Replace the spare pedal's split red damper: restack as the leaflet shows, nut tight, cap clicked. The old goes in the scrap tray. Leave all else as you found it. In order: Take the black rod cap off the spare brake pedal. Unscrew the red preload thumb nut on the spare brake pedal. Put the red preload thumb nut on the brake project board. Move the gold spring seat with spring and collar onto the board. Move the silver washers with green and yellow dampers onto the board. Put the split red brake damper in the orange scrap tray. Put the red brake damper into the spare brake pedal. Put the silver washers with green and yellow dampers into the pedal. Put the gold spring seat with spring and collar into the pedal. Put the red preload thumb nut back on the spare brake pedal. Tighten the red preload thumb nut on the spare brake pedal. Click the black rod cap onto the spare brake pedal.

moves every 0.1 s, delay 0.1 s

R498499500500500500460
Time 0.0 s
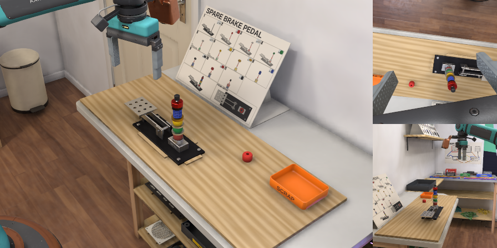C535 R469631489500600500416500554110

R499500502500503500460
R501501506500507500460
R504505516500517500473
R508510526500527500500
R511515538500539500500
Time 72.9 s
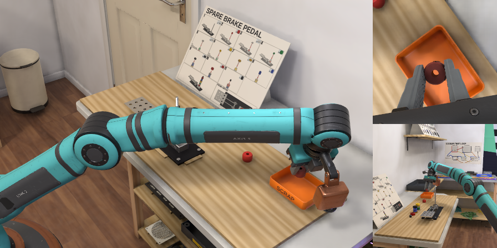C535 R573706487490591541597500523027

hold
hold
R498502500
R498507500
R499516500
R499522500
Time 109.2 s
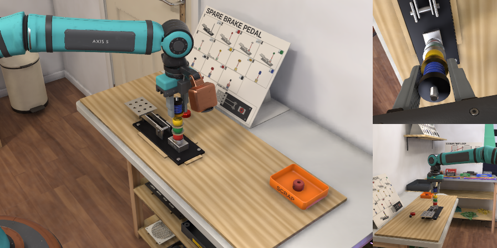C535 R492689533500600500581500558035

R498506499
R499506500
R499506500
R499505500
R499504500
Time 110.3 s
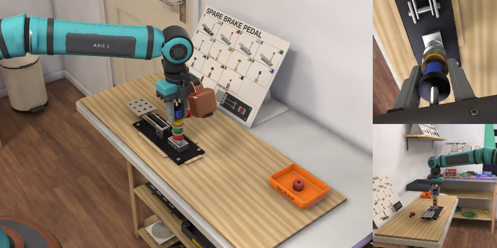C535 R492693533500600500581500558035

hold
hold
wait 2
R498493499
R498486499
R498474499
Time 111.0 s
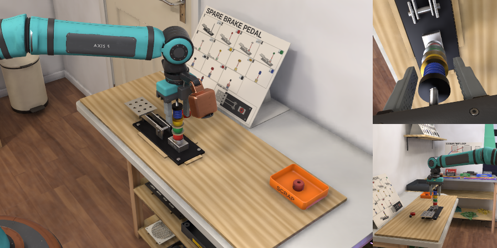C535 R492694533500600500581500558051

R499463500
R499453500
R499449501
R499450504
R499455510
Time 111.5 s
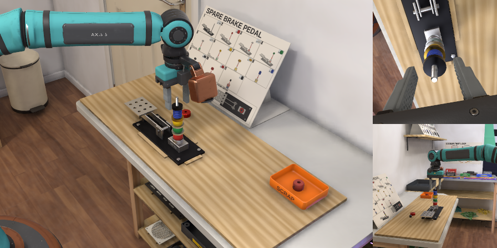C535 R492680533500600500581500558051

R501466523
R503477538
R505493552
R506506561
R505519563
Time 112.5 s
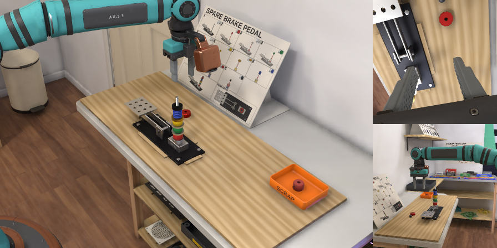C535 R496680567500600499581500558051

R502560526
R500557518
R499549510
R499540506
R499529503
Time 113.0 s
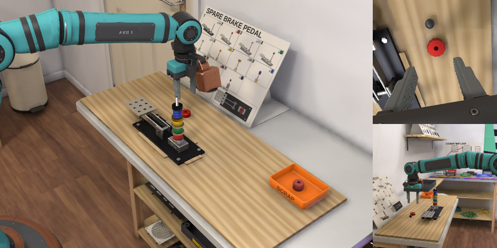C535 R497703577500600500581500558051

R499519501
R499510500
hold
R498501500
hold
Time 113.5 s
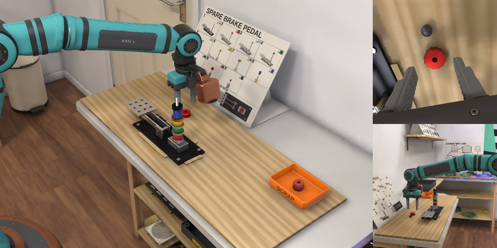C535 R497711578500600500581500558051

hold
hold
R499504499
R499510499
R499517500
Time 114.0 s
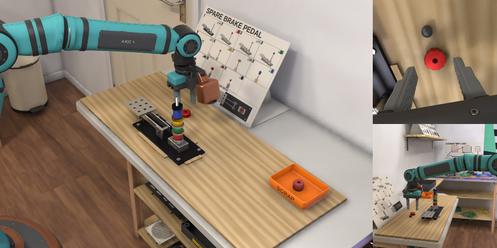C535 R497712578500600500581500558051

R499520500
R499518500
R499514500
R499509500
hold
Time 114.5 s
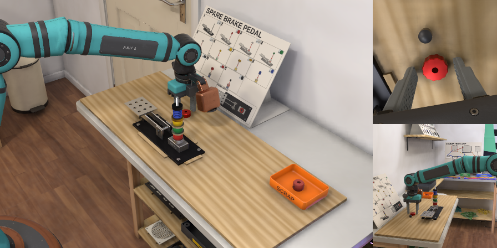C535 R497720578500600500581500558051

hold
hold
R499498499500500500460
R499498499500500500460
R499498499500500500460
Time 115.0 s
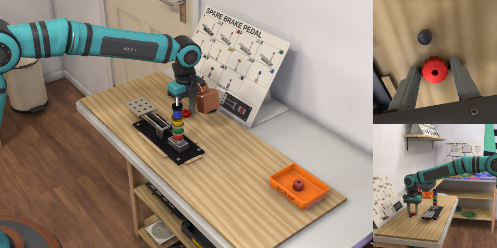C535 R497721578500600500581500558032

R499499500500500500490
R499498500500500500490
R499498500500500500490
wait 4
R499493500
R499486500
R498472499
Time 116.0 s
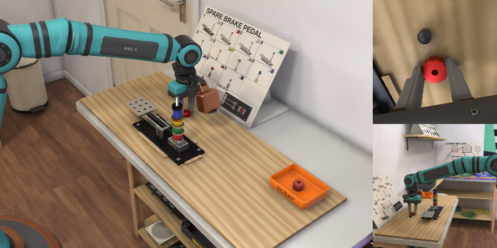C535 R497720578500600500581500558031

R498459498
R498446495
R498436491
R497432485
R496431479500498500500
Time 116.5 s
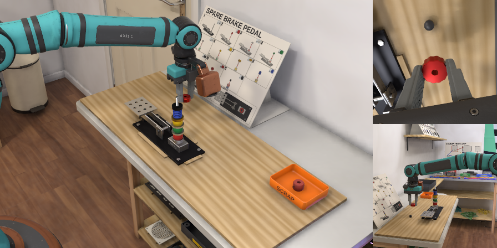C535 R497702577500600500581500558031

R495434472500491500500
R495438466500480500500
R494447464500464500500
R494457464500449500500
R494467466500439500500
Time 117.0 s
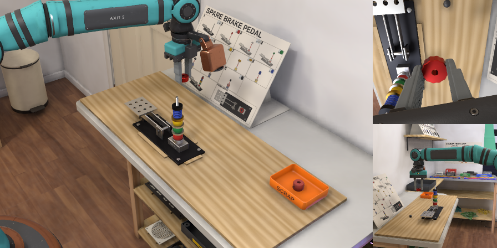C535 R496678565500600500564500577031

R495473468500433499500
R495479470500431499500
R495483472500431499500
R495486473500431500500
R495488474500431500500
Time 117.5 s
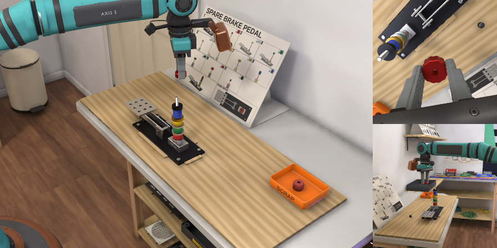C535 R494669553500600500478500597031

R496490475500431500500
R496492476500431500500
R496495478500431500500
R496497479499431500500
R496498479499431500500
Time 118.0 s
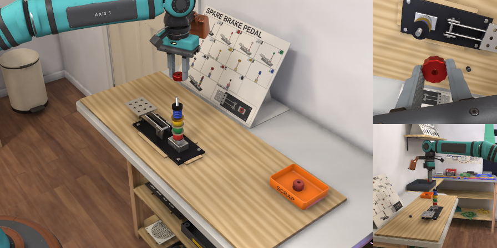C535 R493666543500600500407500538031

R496499480500430500500
R496501481500430500500
R497504483500431500500
R497507485499434500500
R497509488499439500500
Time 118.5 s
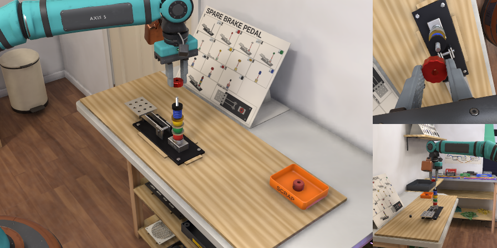C535 R492667536501600501416501445031

R498510491499449500500
R498510494500460500500
R499511496500474500500
R498510498500485500500
R498507499
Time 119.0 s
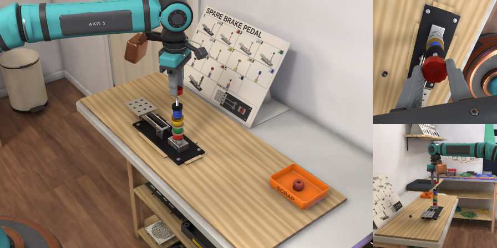C535 R491671533500600500463500407031

R498503499499497500500
hold
R499499500500499500500
hold
hold
hold
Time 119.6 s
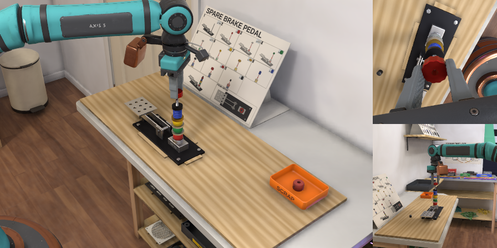C535 R491673533500600500467500406031

R499499499
R499501499
R499503499
R499504500
R499505500
R498505500
R498505500
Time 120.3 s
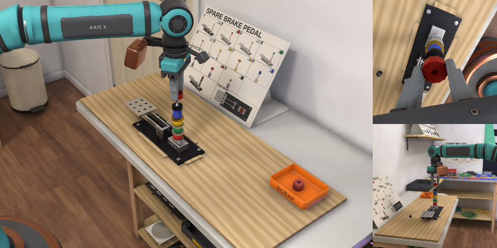C535 R492675533500600500467500406031

R498505500
R499505500
R499506499
R499506499
R499505499
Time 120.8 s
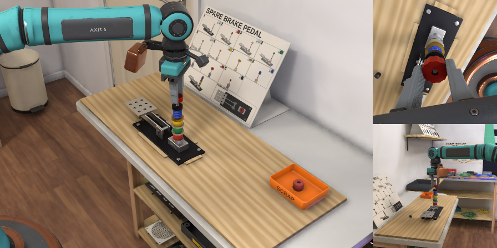C535 R491677533500600500467500406031

R498505500
R498504500
R498503500
hold
hold
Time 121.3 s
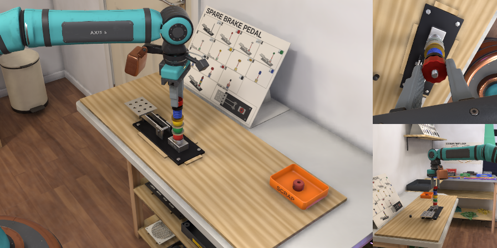C535 R491680533500600500467500406031

R499499500500512500500
R499499500500526500500
R499499500500544500500
R499500500500557500500
R499500500500565500500
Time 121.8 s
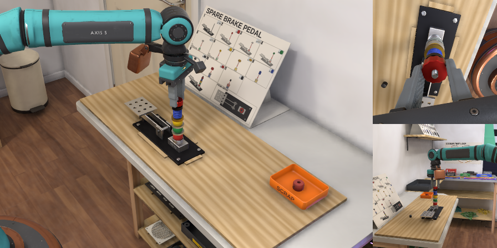C535 R491680533500600500446500416031

R499500500500569500500
R499500500500570500500
R499500500500571500500
R499500500500570500500
R499500500500570500500
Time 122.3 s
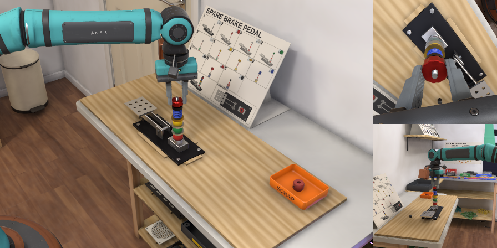C535 R491680533500600500400500493031

R499500500500570500500
R499500500500571500500
R499500500500571499500
R499500500500571499500
R499500500500570500500
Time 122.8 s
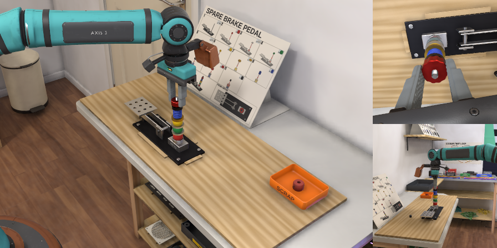C535 R491680533500600500438500579031

R499500500500570500500
R499500500500570500500
R499500500500571500500
R499500500500571500500
R499500500500571500500
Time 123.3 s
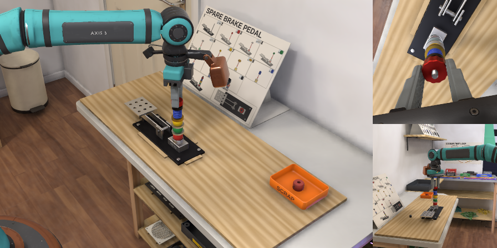C535 R491680533500600500531500595031

R499500500500570500500
R499500500500570500500
R499500500500570500500
R499500500500571500500
R499500500500571500500
